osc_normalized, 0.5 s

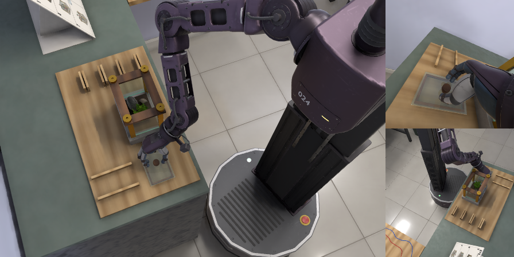R 391 -252 902, 16 25 -95, 84 -54 -1, 36, tips 13 15 104, 20 63 105, 5 64 105, -8 34 56, -18 33 50. Base. Camera 592 127 2066, -28 -31 -91, -77 64 2

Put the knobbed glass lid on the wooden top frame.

[0.002, -0.005, -0.003, 0.000, 0.000, 0.000, 0.11, 0.000, 0.000, 0.000, 0.000, 0.000, 0.000, 0.000, 0.000, 0.000, 0.000, 0.000, 0.000, 0.000, 0.000, 0.000, 0.000, 0.000, 0.000]
